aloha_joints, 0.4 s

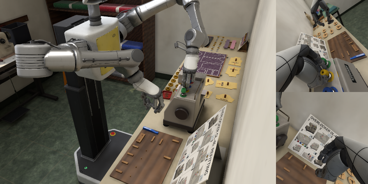R joints 106 91 -100 131 -109 59 -111, 496 -276 291, 0 0 -100, 100 1 0, 24, tips 15 31 134, 25 71 135, 7 71 135, -11 43 71. L joints 112 50 -121 102 -29 23 129, 567 4 271, 0 0 -100, -21 98 0, 15, tips 16 -34 134, 25 -65 135, 7 -65 135, -11 -44 70. Torso joints 710. Base. Camera 804 -996 894, -38 74 -55, 90 44 -4
[1.962, 0.874, -2.119, 1.775, -0.504, 0.397, 2.250, 0.15, 0.016, -0.034, 0.134, 0.025, -0.065, 0.135, 0.007, -0.065, 0.135, -0.011, -0.044, 0.070, 1.848, 1.587, -1.750, 2.282, -1.906, 1.024, -1.934, 0.23, 0.015, 0.031, 0.134, 0.025, 0.071, 0.135, 0.007, 0.071, 0.135, -0.011, 0.043, 0.071, 0.710, 0.000, 0.000, 0.000]

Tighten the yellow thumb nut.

[1.941, 0.877, -2.092, 1.760, -0.504, 0.435, 2.208, 0.00, 0.017, -0.051, 0.130, 0.025, -0.059, 0.133, 0.007, -0.058, 0.133, -0.011, -0.044, 0.065, 1.848, 1.587, -1.750, 2.281, -1.905, 1.024, -1.935, 0.23, 0.015, 0.031, 0.134, 0.025, 0.071, 0.135, 0.007, 0.071, 0.135, -0.011, 0.044, 0.070, 0.710, 0.000, 0.000, 0.000]
